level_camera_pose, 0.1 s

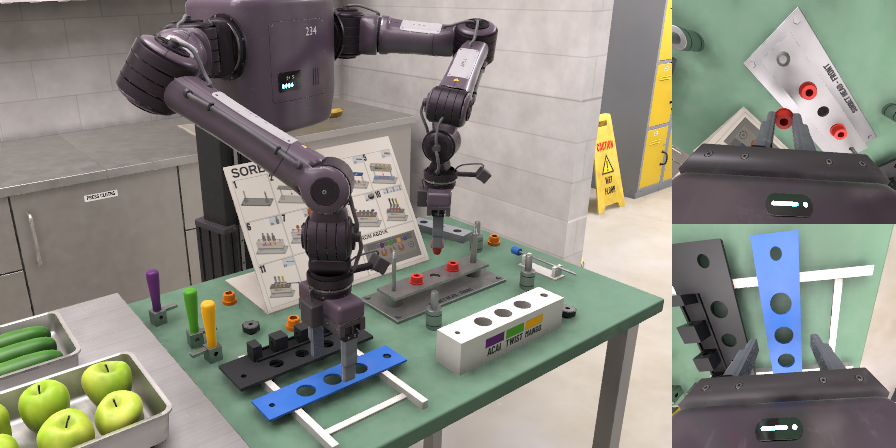R -18 551 854, 0 100 0, 57 0 -82, 74. L 204 516 1254, 0 100 1, -17 1 -99, 23. Base. Camera 604, -1 36 93, 100 2 0
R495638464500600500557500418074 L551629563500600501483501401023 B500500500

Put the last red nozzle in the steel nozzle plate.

L549629552500600500483500401010
